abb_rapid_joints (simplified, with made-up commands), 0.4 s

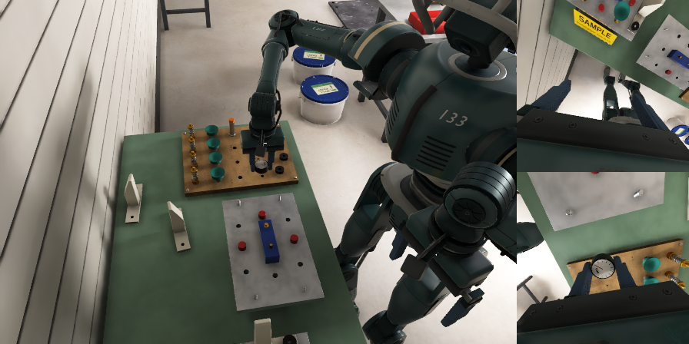R joints 69 73 -88 128 -106 80 -19, 331 -286 118, 0 -1 -100, 97 -26 0, 39. L joints 106 68 -77 129 -67 107 -115, 315 259 353, 0 0 -100, 0 -100 0, 110. Torso joints 487. Base. Camera 675 425 902, -30 -63 -72, -91 41 2
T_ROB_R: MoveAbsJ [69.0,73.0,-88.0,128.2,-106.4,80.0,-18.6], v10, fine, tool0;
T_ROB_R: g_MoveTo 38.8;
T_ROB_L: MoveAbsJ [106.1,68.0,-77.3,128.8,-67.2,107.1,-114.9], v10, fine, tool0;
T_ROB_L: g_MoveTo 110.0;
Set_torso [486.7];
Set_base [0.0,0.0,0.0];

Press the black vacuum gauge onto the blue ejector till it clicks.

T_ROB_R: MoveAbsJ [72.3,54.4,-85.8,123.6,-104.4,87.3,-6.0], v300, fine, tool0;
T_ROB_R: g_MoveTo 30.7;
T_ROB_L: MoveAbsJ [106.1,68.1,-77.3,128.8,-67.2,107.1,-115.0], v10, fine, tool0;
Set_base [0.0,0.1,0.0];
